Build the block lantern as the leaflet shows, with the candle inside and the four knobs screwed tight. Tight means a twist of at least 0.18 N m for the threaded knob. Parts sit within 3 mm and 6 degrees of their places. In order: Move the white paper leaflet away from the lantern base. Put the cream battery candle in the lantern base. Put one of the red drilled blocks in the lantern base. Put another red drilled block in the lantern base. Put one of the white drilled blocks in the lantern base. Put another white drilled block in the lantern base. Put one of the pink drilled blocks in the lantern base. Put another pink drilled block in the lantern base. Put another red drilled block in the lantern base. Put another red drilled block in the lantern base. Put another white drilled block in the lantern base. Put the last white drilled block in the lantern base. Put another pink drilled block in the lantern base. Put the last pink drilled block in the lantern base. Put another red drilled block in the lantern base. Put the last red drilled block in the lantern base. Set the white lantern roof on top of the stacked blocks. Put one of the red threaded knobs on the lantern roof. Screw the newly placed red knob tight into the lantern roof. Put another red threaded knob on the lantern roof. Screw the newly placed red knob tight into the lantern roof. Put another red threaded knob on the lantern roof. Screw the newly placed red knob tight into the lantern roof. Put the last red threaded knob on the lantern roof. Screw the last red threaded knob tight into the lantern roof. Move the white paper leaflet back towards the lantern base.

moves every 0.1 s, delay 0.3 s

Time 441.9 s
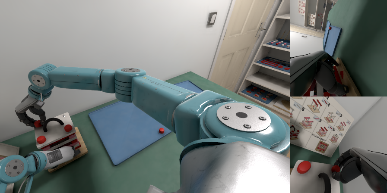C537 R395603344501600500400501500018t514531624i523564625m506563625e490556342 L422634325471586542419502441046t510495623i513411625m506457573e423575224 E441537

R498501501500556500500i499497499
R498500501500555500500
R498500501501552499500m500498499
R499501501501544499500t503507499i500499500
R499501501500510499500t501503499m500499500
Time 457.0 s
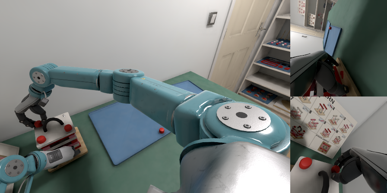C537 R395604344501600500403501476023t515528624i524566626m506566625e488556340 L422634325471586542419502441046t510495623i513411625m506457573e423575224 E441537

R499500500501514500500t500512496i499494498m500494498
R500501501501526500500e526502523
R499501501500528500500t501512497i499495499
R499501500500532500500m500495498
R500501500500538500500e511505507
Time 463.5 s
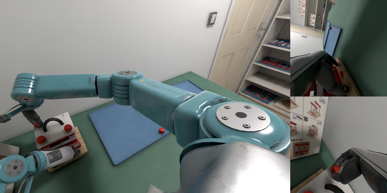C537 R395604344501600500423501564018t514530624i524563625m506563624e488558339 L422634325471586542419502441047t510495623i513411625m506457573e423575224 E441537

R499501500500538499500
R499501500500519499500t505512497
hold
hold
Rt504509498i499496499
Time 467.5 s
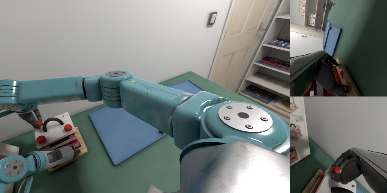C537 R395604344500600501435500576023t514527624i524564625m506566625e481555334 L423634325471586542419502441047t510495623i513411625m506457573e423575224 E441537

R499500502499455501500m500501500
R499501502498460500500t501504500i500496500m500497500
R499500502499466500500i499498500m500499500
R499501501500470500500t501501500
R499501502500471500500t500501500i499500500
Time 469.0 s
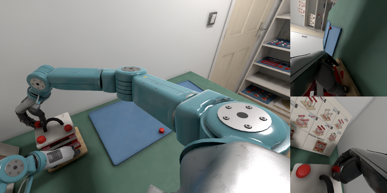C537 R395604344501600500400501509018t514531624i524563625m507564625e490556342 L422634325471586542419502441047t510496623i513411625m506457573e423575224 E441537

R498501500500556500500t503509498i499495499
R498501500500556500500t503508498i499496499m499496499
R499500500501552500500
R499500500501541499500t503506499i499498500m500498500
R500501501500506499500t501502500i500499500m500499500e494495494
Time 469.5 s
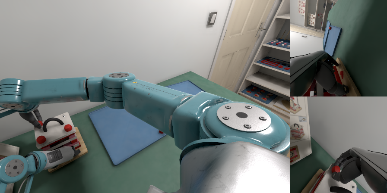C537 R395604344500600499447501585018t514530624i524562625m506564624e483557335 L422634325471586542419502441047t510495623i513411625m506457573e423575224 E441537

R501501501500472499500t500499500i500501500m500500499
R502501501500453499500i500502500m500500499
R501502500499446499500t499498499m500502499 L500510497498500500500
R500501500499443500500t500498500i500503500m500503500e535502531
R500501501499442500500t500498500
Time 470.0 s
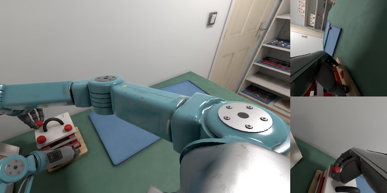C537 R394604344500600500461500592020t515529624i524563625m506565625e475556328 L422634324471586542419501441047t510495623i513411625m506457573e423575224 E441537

R500501502499446500500m501500500e517496513
R500501502499452501500t500499500i500502500m501500500
R499500502499457501500t501503500i500497500m501499501
R499501502499463500500t501502500i500499500m500501501
R499501501499468500500t501506499i499497499m500499499
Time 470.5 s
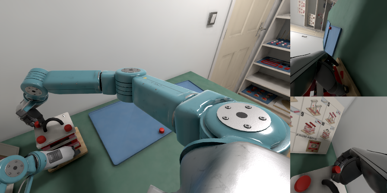C537 R395604344501600500402501518025t514527624i524566625m506567625e490556341 L423634324471586542419502441047t510495623i513411625m506457573e422575224 E441537

R499501501500471500500t500499500i500499500m500496500
R499500501500475500500t500504499i500498499m500497499
R499500501500494500500t501508498i500495499m500496499
R499501500500516500500t501513497i499494499m499496498
R500501501501527500500t501510497i499496499m500497499
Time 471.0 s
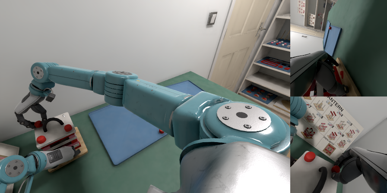C537 R395604344501600500410501457022t515528624i524565625m507565625e483556336 L422634324471586542419502441047t510495623i513411625m506457573e422575224 E441537

R500501500500529500500t502510497i499496499e522500518
R499501500500534500500t504510497i499495498m500497499
R499501501500540500500t504508498i499496499e510500507
R499500500500544500500t505507499i499496499m500498499
R499500499500548500500t505508499i499495499
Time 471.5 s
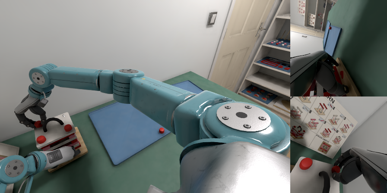C537 R395604344501600500401501488018t512530623i524563625m507564624e488556340 L423634324471586542419502441047t510495623i513411625m506457573e422575224 E441537

R498500499500551500500t506509498m500497499
R498501501500555500500t504510497m499495498e472496478
R499501502501556500500m499494498
R499500502501554500500
R499500502501550499500
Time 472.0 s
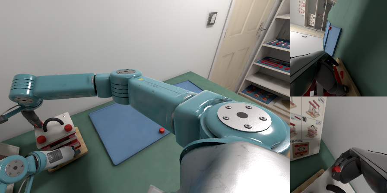C537 R395604344501600499425501567018t515531624i524562625m507566625e487556339 L423634325471586542419502441047t510495623i513411625m506457573e423575224 E441537

R501500501500535499500t502510498i499495499m500494499
R501500500500515500500t502510498i499496499
Rm500493498 L500509498
Rt502509498m500495498
R500501500t502507498i499497499m500496498
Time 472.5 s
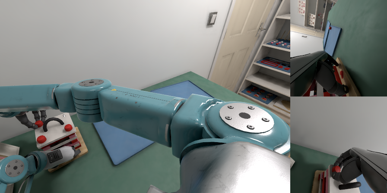C537 R395604344500600499497501600018t515531624i524561625m506565625e470554320 L423634325471586542419502441046t510495623i513410625m506457573e423575224 E441537

Rt502505499i499498499m500497499
Rt502504499m500498499
Rt501502500i499499500m500499500
Rt499500500i500499500m500499500
Rt500499500i500501500m500501500
Rt500498500i500501500m500502500
Rt500498500i500502500m500503500
Rt500498500i500502500
Rt500498500m500501500
Ri500501500m500499500
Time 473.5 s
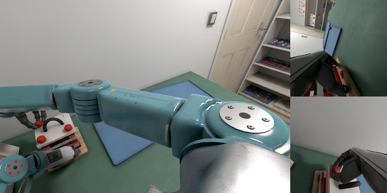C537 R395604344500600500497500600022t515528624i524564625m506567625e469554319 L423634324471586542419502441047t510495623i513411625m506457573e423575224 E441537

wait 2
R499501501500486500500
R499502502500467500500e527504537
R501502503500455500500
R501501502499448500500i500502500
R500501501499444500500
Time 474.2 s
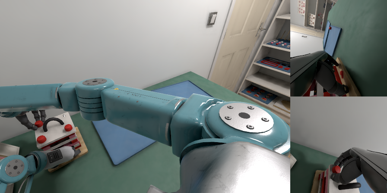C537 R395604344500600500490500599026t515526624i525566625m506568625e471554322 L423634325471586542419502441046t510495623i513411625m506457573e423575224 E441537

R500501501499444500500t500499500i499502500m500501500e532499525
R500500501499446501500
R499499502499451501500
R499499502499456501500
R498500502499461501500t500505500i500495500m500495500
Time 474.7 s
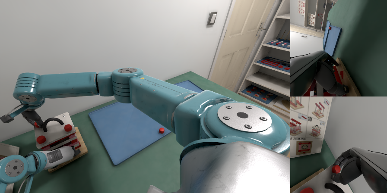C537 R395604344502600500409501542027t515526624i524568625m506568625e488556340 L422634324471586542419502441047t510495623i513411625m506457573e422575224 E441537

R498501501499466500500
R499501501500470500500t500505500i500495500m500495500
R499500502500472500500t500499500i500495500m500494500
R499501501500478500500t500504499i500498499m500498499
Rt501516495i499492497m500493497
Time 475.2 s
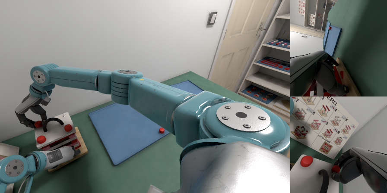C537 R395604344501600499404501471021t515528625i524564625m506565626e487557339 L423634325471586542419502441047t510495623i513411625m506457573e423575224 E441537

R501501501501499500500t503527491i498489496m500491495
R500501501501503500500t503522492i498491497m500493496
R500501501500509500500t503521493i498490497m499492496
R499500501500520500500e523504520
R499500501500529500500t504520494m499491497
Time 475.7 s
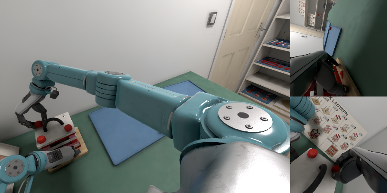C537 R395604344500600500414500449017t514530624i524563625m506562625e479554332 L423634325471586542419502441047t510495623i513411625m506457573e423575224 E441537

R500500501500532500500t506523492i498489496m500489496
R499501501500532500500t507526491i498487496m500488495
R499501501500532500500t509528489i498486495m499486494
R499500501500526501500
R499500502499515501500
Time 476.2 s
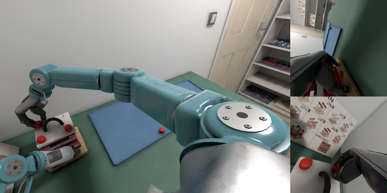C537 R395604344501600500401501490017t511531624i524562625m506563625e489556341 L423634325471586542419502441047t510495623i513411625m506457573e423575224 E441537

R499500501t511528489m500487494
hold
Rt512528488i496487495
R499500501500504499500
R499500500500512499500
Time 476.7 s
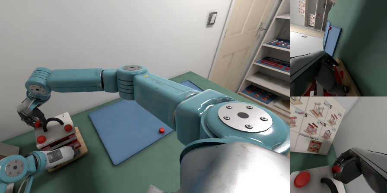C537 R395604344500600500402500520015t510531624i525561625m505561625e491555343 L423634325471586542419502441047t510495623i513411625m506457573e423575224 E441537

R499500500500519500500t513528489i496486495
R499500501500522500500e494495497
R499500501500518500500
R499500501500510500500
hold
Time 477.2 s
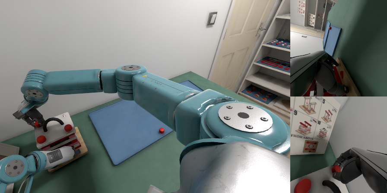C537 R395604344500600500407500537015t512532623i525561625m505562625e491555342 L423634325471586542419502441047t510495623i513411625m506457573e423575224 E441537

Rt513528489
hold
R499500502500505500500
R499500501500513499500
R499500501500519499500
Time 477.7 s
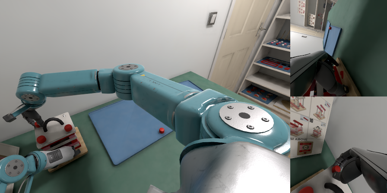C537 R395604344500600500412500548015t512532624i525561625m505562625e489554341 L423634325471586542419502441047t510495623i513411625m506457573e423575224 E441537

R499501501500522500500
R499500501500519500500
hold
R500500502
hold
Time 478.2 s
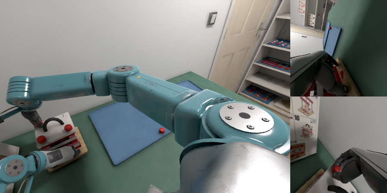C537 R395604344500600500426500567015t513532624i525560625m506562625e486554339 L423634325471586542419502441047t510495623i513411625m506457573e423575224 E441537

Rt513528488m500485493
R500500502500505500500
R500501502500512500500
R500500502500514500500
R500500502500509499500
hold
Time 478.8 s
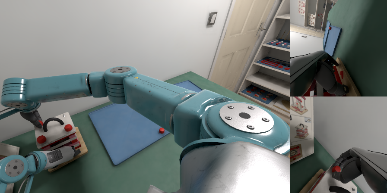C537 R395604344500600500435500576015t514531624i525560625m506563625e484554337 L423634325471586542419502441047t510495623i513411625m506457573e423575224 E441537

hold
R500501502500500500500t511523492i497489496m500488495
R500501502500499500500t504509498i499496499m500495499
R501501502500499500500t500499500i500501500m500501500
R500501501500499500500
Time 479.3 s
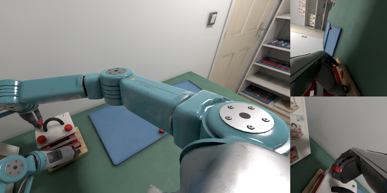C537 R395604344501600500442501582015t514531624i525560625m506563625e482554335 L423634325471586542419502441047t510495623i513411625m506457573e423575224 E441537

R500501501500498500500t500499500i500502500m500502500
R500501501500497499500t500499500i500502500m500503500
Rt501495500i500505500m500505500
R500499500500498500500t501492500i500509500m500506500
R500488500i499508500
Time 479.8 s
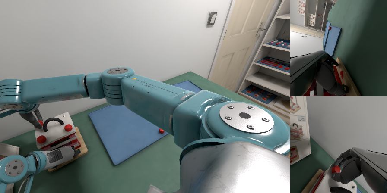C537 R395604344500600500440500580021t513528624i525563625m506565625e483554336 L423634325471586542419502441047t510495623i513411625m506457573e423575224 E441537

R500476501t501497500i499504500e500485503
R505467502t501500500
R513466503
R529475505
R543486508
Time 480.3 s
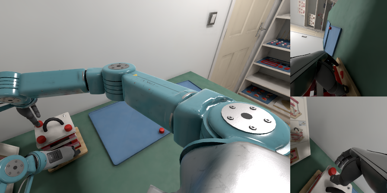C537 R395599344500600500438500578035t514521624i525572625m506571626e483551337 L423634325471586542419502441047t510495623i513411625m506457573e423575224 E441537

R551495510
R553499510499502499500e548498524
R553504509499504499500
R552509508499506499500t500499500i500501500m500501500
R552514508499509499500
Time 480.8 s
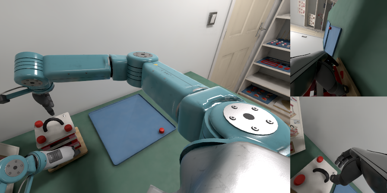C537 R415587348500600501438499578035t515522624i524571625m506572626e498547348 L423634325471586542419502441047t510495623i513411625m506457573e423575224 E441537

R551517508499511499500
R550519507500513499500
R550520507500513499500
R550520507499514499500
R550519507499515499500
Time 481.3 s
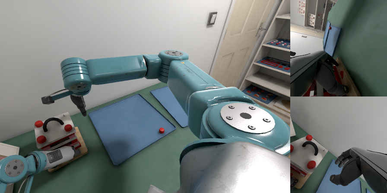C537 R442593352500600500450500587036t515521624i524572625m506572626e522548356 L423634325471586542419502441047t510495623i513411625m506457573e423575224 E441537

R550519507500517499500
R549520507500519499500
R549521507500520499500
R549521507500522499500
R549521507500524500500
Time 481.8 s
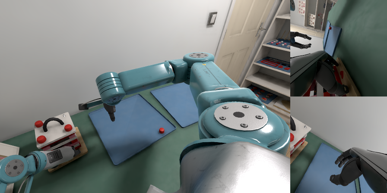C537 R469602356500600500477500597036t515521624i524572625m506572626e543550356 L423634325471586542419502441047t510495623i513411625m506457573e423575224 E441537

R548521507500525500500
R548521507500526499500
R548522507499527499500
R548522507499528499500
R546521507500527499500
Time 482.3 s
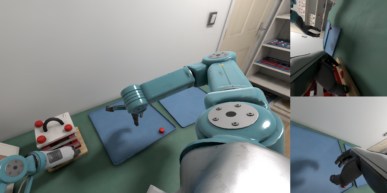C537 R493612359500600500515500599036t515521624i524572625m506572626e558549352 L423634325471586542419502441047t510495623i513411625m506457573e423575224 E441537

R538517506500522500500
R527512504500515500500
R514506502500508499500
hold
hold
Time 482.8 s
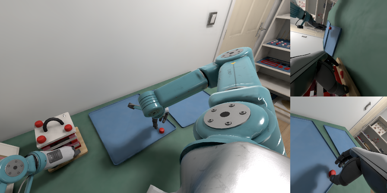C537 R517623362500600500558500581036t515521624i524572625m506572626e568545349 L423634325471586542419502441047t510495623i513411625m506457573e423575224 E441537

hold
hold
R499508500
R499515499500500501500
R500518499
R500516500
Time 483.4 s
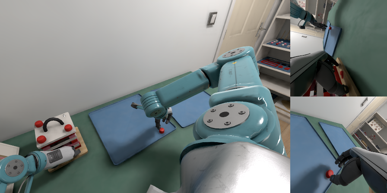C537 R521624363501600500564500577036t515521624i524572625m506572626e569544348 L423634325471586542419502441047t510495623i513411625m506457573e423575224 E441537

R500515500
R499512500
R499507500
hold
hold
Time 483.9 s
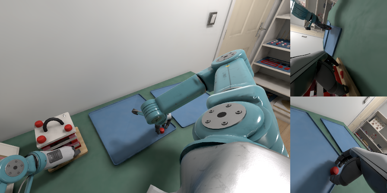C537 R521633362500600500564500577036t515521624i524572625m506572626e566547349 L423634325471586542419502441047t510495623i513411625m506457573e423575224 E441537

Rt500503500i500498500m500497500
Rt500505500i500495500m500494500
Rt500505500
Rt500505500i500495500m500494500
Rt500504500i499495500m500495500
Rt500504500
Ri499499500m500498499
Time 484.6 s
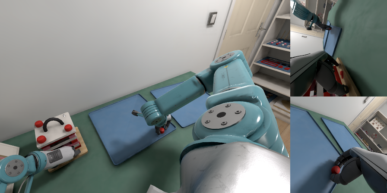C537 R521634362500600500564500577028t515525624i524568625m506568626e565548349 L423634325471586542419502441047t510495623i513411625m506457573e423575224 E441537

Rt500506498i500498499m500497498
Rt501511497i500496499m500495498
Rm500494498
Rt501510497i499496499m500493498
Rt500508498m500494498
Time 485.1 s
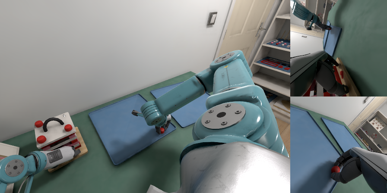C537 R521634362500600500564500577021t515528625i523564625m506564626e565548349 L423634325471586542419502441047t510495623i513411625m506457573e423575224 E441537

Rt500506498i499497499m500495498
hold
hold
R499488501i500498500
R496475500500499500500
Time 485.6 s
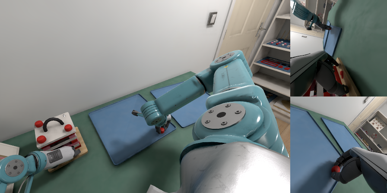C537 R521634362500600500564500577018t516530624i523563625m507563625e565548349 L423634325471586542419502441047t510495623i513411625m506457573e423575224 E441537

R483472497500492500500
R467477493500484500500
R454484491500477500500t500508499i500497499
R447489490500474500500e472511511
R445491489500472500500t500508498
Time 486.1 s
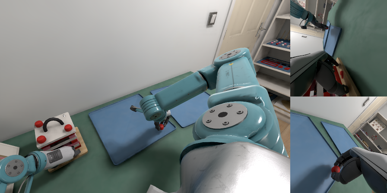C537 R518626362499600500560500580019t516529624i524563625m507563625e567546349 L422634325471586542419502441047t510495623i513411625m506457573e423575224 E441537

R445490489500472500500
R447490490500470500500i499498499
R447488493500468500500t500507498
R450487495500466500500t500508498
R454487497500465501500t500509498i500497499
